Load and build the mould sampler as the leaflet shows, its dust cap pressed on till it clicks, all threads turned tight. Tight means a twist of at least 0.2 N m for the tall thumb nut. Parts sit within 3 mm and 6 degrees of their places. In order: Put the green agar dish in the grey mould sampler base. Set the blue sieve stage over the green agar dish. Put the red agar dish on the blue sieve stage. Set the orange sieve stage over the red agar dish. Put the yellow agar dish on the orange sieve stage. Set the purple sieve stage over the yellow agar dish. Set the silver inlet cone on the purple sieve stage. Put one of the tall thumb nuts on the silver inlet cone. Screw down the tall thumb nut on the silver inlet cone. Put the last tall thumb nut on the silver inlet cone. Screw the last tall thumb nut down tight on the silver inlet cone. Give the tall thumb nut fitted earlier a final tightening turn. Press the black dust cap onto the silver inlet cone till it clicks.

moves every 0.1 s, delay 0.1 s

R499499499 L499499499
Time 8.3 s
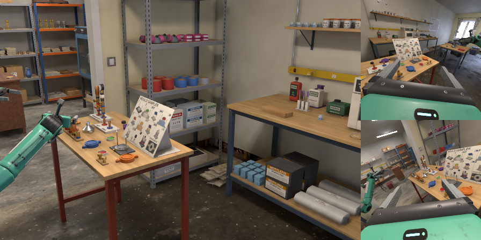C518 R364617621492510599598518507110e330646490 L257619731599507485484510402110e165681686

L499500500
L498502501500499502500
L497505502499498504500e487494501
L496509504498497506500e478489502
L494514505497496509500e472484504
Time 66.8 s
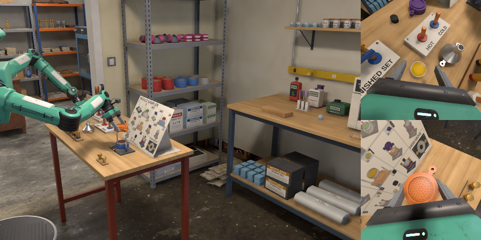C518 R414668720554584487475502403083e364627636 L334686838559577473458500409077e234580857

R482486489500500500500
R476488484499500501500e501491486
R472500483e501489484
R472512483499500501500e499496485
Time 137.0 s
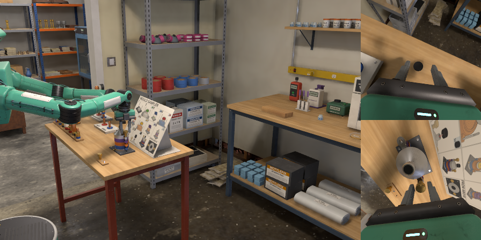C518 R420670710500600499588500548035e366616633 L396688847535584542577500437058e283637828

R499499499500444500500
R499499499500444500500
R498499500500444501500
R498499500500444501500
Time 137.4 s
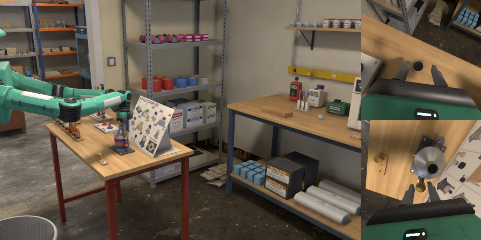C518 R420670709501600499516501599035e367614632 L396688847535584542577500437058e283637828

R499499500500444501500
R499499499500444501500
R499499499500448501500
R499499499501467500500
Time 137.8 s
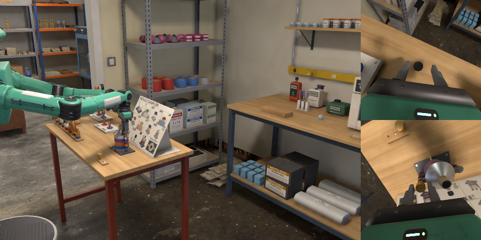C518 R420670709500600499440501580035e367612632 L396688847535584542577500437058e283637828

R499499500501487500500
R499499500500498500500
hold
R499499500500500500465
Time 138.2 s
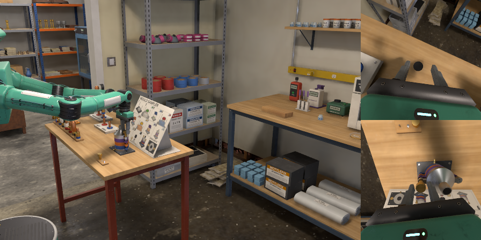C518 R420670709500600499431501572035e367612632 L396688847535584542577500437058e283637828

R498499499500500500500
hold
hold
R498499499500504500500
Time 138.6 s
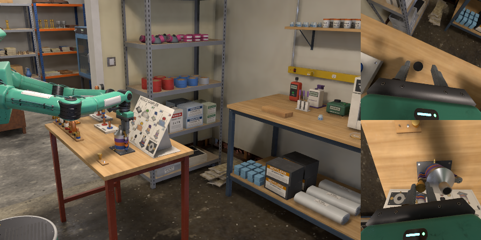C518 R420670709500600499431501572025e367612632 L396688847535584542577500437058e283637828

R498499499500523499500
R498499499500543499500
R498499499499554499500
R498499500499557499500
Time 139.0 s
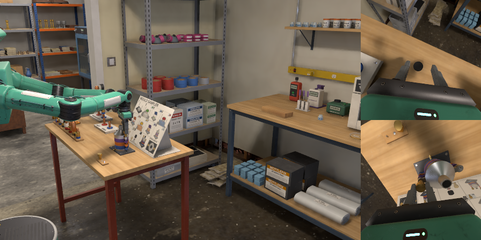C518 R420670709501600500466500594025e367612632 L396688847535584542577500437058e283637828

R498499500499557499500e499509507
R498499500499556499500
R498499500500556500500
R498499500500557500500
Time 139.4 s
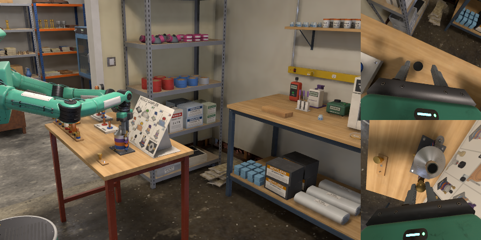C518 R420670709501600499546500589025e367615632 L396688847535584542577500436058e283637828

R498499500500556499500
R498499500500556499500
R498499501500556499500
R499499501500556499500
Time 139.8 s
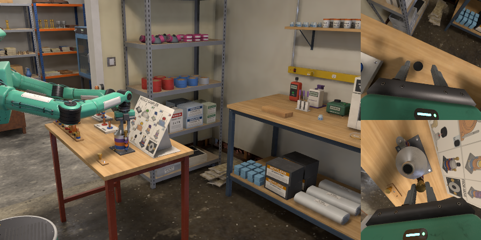C518 R420670709500600499596500527025e366617632 L396688847535584542577500436058e283637828

R499499501500556499500
R499499501500556499500
R499499501500556499500
R499499501500556498500
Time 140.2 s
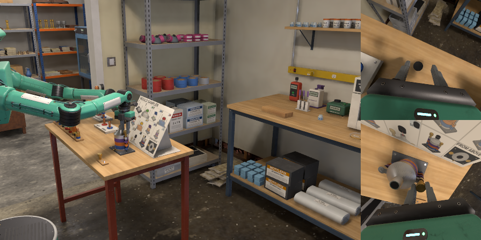C518 R420670709500600500579500439025e366620633 L396688847535584542577500436058e283637828

R499499501499556498500
R500499501499556499500
R500499501499556499500
R500499500499556498500e498510507
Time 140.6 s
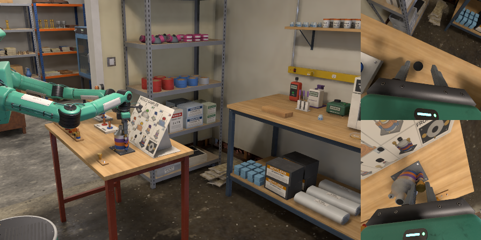C518 R420670709500600500510500400025e365622634 L396688847535584542577500437058e283637828

R500499500499556498500
R500499500499556499500
R500499500499556499500
R500499500499556499500
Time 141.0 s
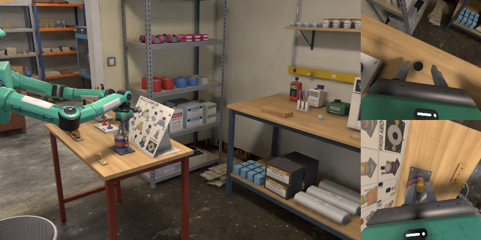C518 R420670709500600500442500418025e364625635 L396688847535584542577500437058e283637828

R500499500499556499500
R499499500500556499500
R499499500500556499500
R499499500500552499511
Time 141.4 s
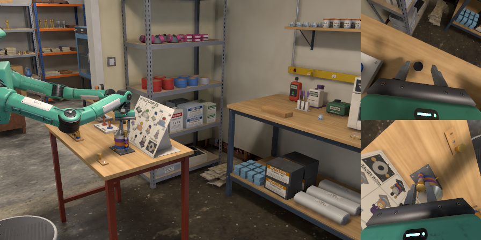C518 R420670709500600499401500487025e363628636 L396688847535584542577500437058e283637828

R499499500500533499500
R499499499500513499500
hold
R499499499500496500500
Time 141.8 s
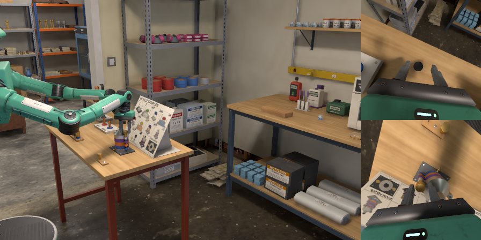C518 R420670709500600499403501526036e363630637 L396688847535584542577500437058e283637828

R499499500500477500500
R499499500500457500500
R499499499500447500500
R499499499500444501500
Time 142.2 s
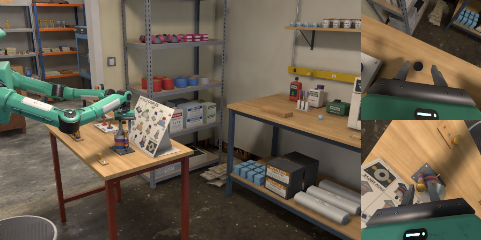C518 R420670710501600499401500485036e363629636 L396688847535584542577500437058e283637828

R499498499500444501500
R499499499500444501500
R499499499501444501500
R499499500501444501500
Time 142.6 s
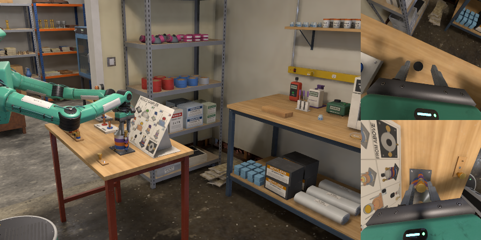C518 R420670709500600499444499417036e364625635 L396688847535584542577500437058e283637828

R499499499500444500500
R499499499500444500500
R499498500501444501500
R498499500501444501500
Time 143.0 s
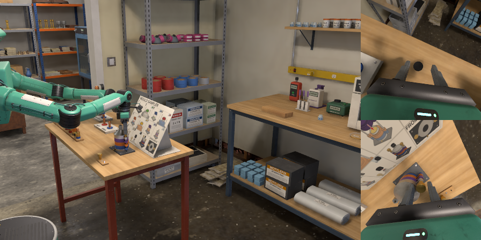C518 R420670709500600499532499405036e365621634 L396688847535584542577500436058e283637828

R499499499500445500500
R499499499500445500500e501498503
R499498500500444501500
R498499499500444501500
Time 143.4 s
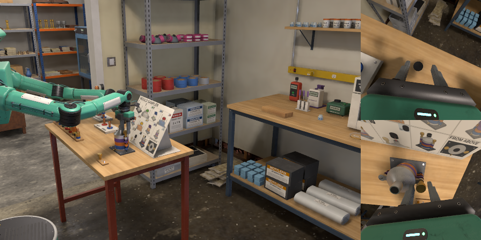C518 R420670709501600499586499449036e366619633 L396688847535584542577500437058e283637828

R499499500501444501500
R499499499501444501500
R499499499500444500500
R499499499500444500500
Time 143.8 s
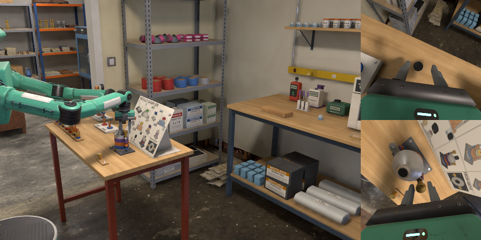C518 R420670709500600499596500528036e366617633 L396688847535584542577500437058e283637828

R499499500500444501500
R499499500500444501500
R499499500500444501500
R499499499500445501500
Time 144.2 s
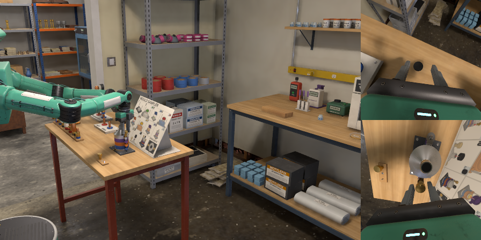C518 R420670709501600499545501589036e367615633 L396688847535584542577500437058e283637828

R499498499501444501500
R498499499501444501500
R498499500500444500500
R499499500500447500500
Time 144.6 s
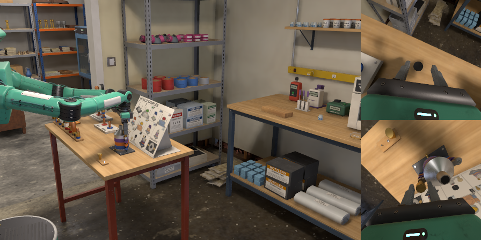C518 R420670709500600500466500594036e367613632 L396688847535584542577500437058e283637828

R499498500500466500500
hold
R499499499
R499500499500500500500
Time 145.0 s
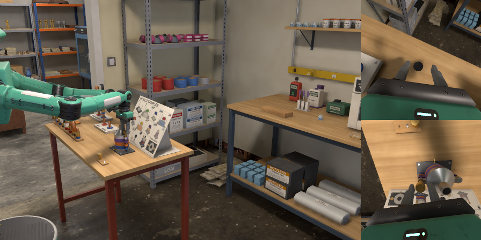C518 R420670710501600499432501573036e367612632 L396688847535584542577500437058e283637828

hold
R499499500
R499498500500500500465
hold
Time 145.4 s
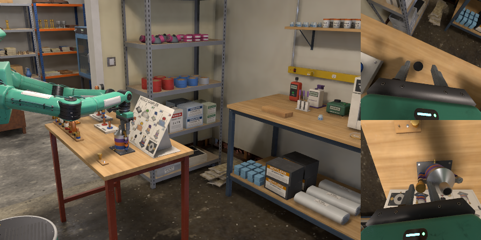C518 R420670709501600499432501573032e367612632 L396688847535584542577500437058e283637828

hold
hold
R499499500500504500500
R499499500500523500500
R499499500500543499500
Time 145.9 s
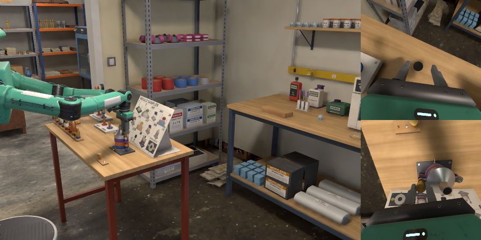C518 R420670709500600499436501577025e367612632 L396688847535584542577500436058e283637828

R499499500500554499500
R498499500500556499500
R498499500500556499500
R498499500499555499500
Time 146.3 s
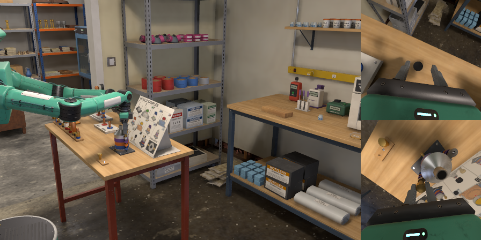C518 R420670709500600500508500600025e367613632 L396688847535584542577500436058e283637828

R498499500499556499500
R498499500499556499500
R499499500500556499500e499509506
R499499500500556499500
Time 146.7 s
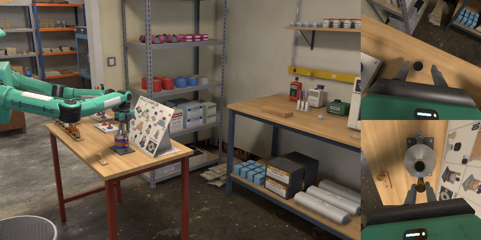C518 R420670709500600499584500554025e366616632 L396688847535584542577500436058e283637828

R499499500500556499500
R499499500500556499500
R499499501500555499500
R499499501500555499500
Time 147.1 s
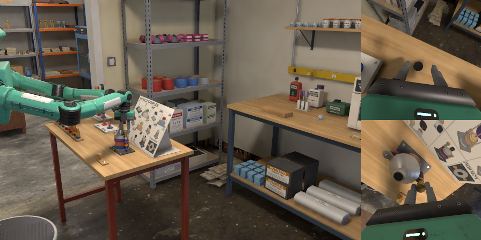C518 R420670709500600499597500476025e366618633 L396688847535584542577500437058e283637828

R499499501499556498500
R499499500499556498500
R499499500500556498500
R499499500500556498500
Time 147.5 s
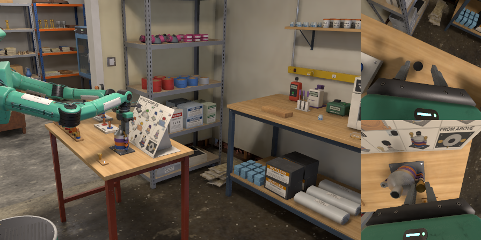C518 R420670709500600499557500418025e366620633 L396688847535584542577500436058e283637828

R499499500499556499500
R499499500499556499500
R499499500499556499500e498510508
R499499500499556499500
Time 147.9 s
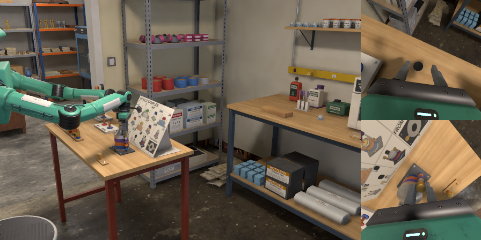C518 R420670709500600500480500402025e365623634 L396688847535584542577500437058e283637828

R499499500499556499500
R499499500499556499500
R499499500499556499500
R499499500500556499500
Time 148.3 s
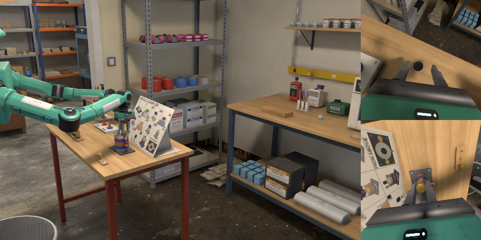C518 R420670709501600499410500457025e364627635 L396688847535584542577500437058e283637828

R499499500500555499500
R499499500500552499511
R499499500500533499500
R499499500500513499500
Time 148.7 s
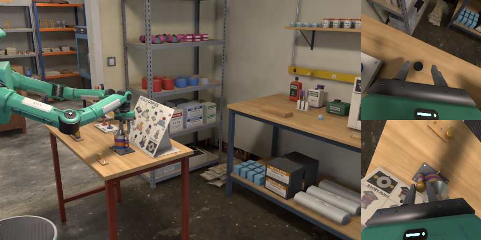C518 R420670709500600499402500521035e363630637 L396688847535584542577500437058e283637828

hold
R499499499500496500500
R499499499500477500500
R499499499500457500500
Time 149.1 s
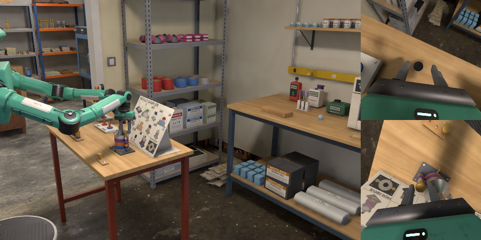C518 R420670710500600499402501520036e363630637 L396688847535584542577500437058e283637828

R499499499500447501500
R499499500500444501500
R499498500501444501500
R498499499501444501500
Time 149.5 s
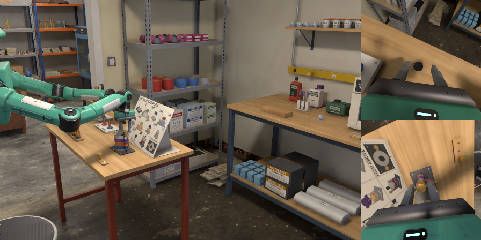C518 R420670710501600499416500446036e364627636 L396688847535584542577500437058e283637828

R499499499500444500500
R499499499500444500500
R499499499500444501500
R499499499500445501500
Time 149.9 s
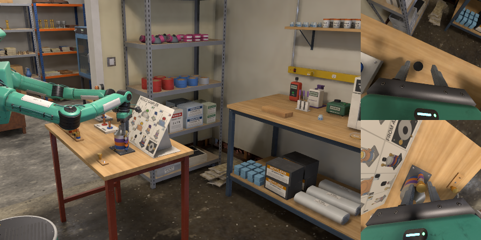C518 R420671709500600499492499400036e365623634 L396688847535584542577500437058e283637828

R499498500501444501500
R498499500501444501500
R499499499500444500500
R499499499500444500500
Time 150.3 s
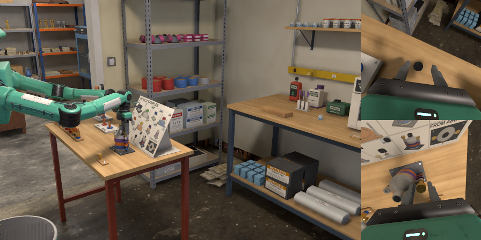C518 R420671709500600499559499419036e366620633 L396688847535584542577500437058e283637828

R499499500500444501500
R499499500501444501500
R499499499501445501500
R499498499500444500500
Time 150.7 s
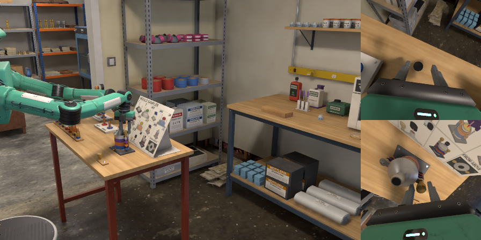C518 R420671710500600499599500488036e366618633 L396688847535584542577500437058e283637828

R499498499500444500500
R499499500500444501500
R499499499500445501500
R499499500500445501500
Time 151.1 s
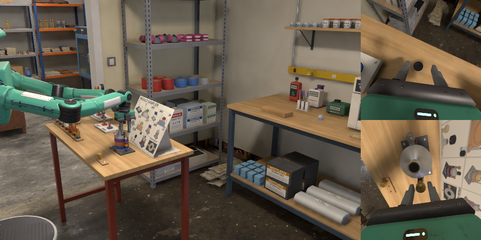C518 R420671709501600499576500565036e367615632 L396688847535584542577500437058e283637828

R499499500501444501500
R498499500501444501500
R498499499500444500500
R499499499500444500500
